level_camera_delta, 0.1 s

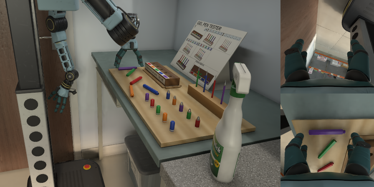R -43 359 1209, 0 100 0, 95 0 33, 112, tips 19 -66 131, 19 67 131, -19 66 131, -19 -66 131. L -499 680 1344, -51 86 -9, 55 25 -79, 112, tips 19 66 131, 19 -66 131, -19 -66 131, -19 66 131. Base. Camera 1323, 2 40 92, 100 -5 0

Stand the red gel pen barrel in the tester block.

R503497490500500500488t500513501i500487501m500488500r500512500 L500500500500500500500r500500500 B500500500
